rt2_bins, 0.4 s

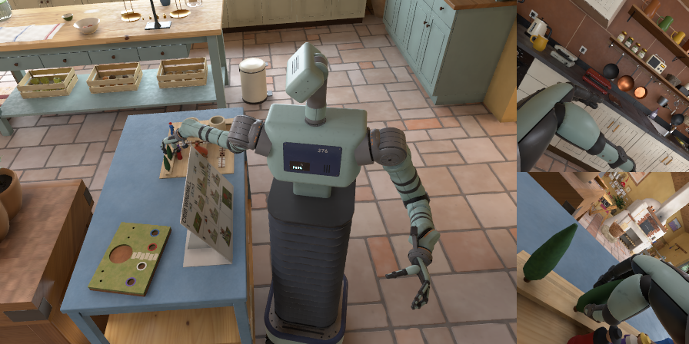R -287 -728 906, 1 -21 -98, 7 -98 21, 21, tips 13 20 104, 18 54 106, 4 54 105. L 426 289 1145, 65 -76 -9, -76 -65 -2, 81, tips 13 10 103, 18 -89 104, 3 -89 105. Base. Camera 1043 86 2134, -70 -20 -68, -21 98 -6

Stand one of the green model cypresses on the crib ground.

0 129 128 141 128 128 128 235 128 129 128 128 127 128 128 128 128 128 128 128 128 128 128 0 128 128 128 128 128 128 128 128 128 128 128 128
